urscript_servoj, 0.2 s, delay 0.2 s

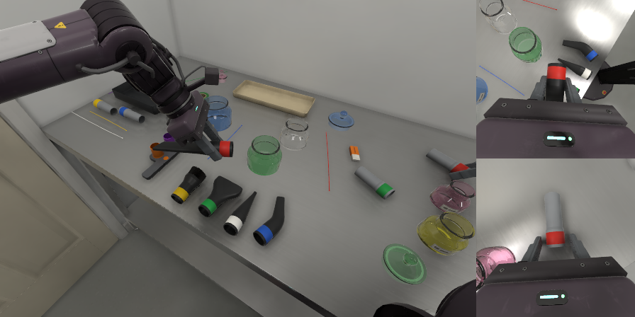R joints 144 62 125 58 46 43 127, 370 -739 879, 45 12 -88, 24 -97 0, 56. L joints 111 21 -99 86 -63 38 60, 489 -59 1017, -15 -47 -87, -95 30 0, 35. Torso joints 654. Base. Camera 133 -22 1365, 66 -16 -73, -24 -97 0
servoj([2.5147, 1.0775, 2.1853, 1.0198, 0.8040, 0.7456, 2.2205]) # right
rq_move(126) # right
servoj([1.9345, 0.3596, -1.7217, 1.5023, -1.1011, 0.6599, 1.0467]) # left
rq_move(173) # left
set_torso([0.654])
set_base([0.000, 0.000, 0.0000])

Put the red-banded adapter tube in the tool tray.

servoj([2.5143, 1.0785, 2.1881, 1.0164, 0.8028, 0.7499, 2.2222]) # right
rq_move(255) # right
rq_move(255) # left
set_base([0.000, 0.000, 0.0001])
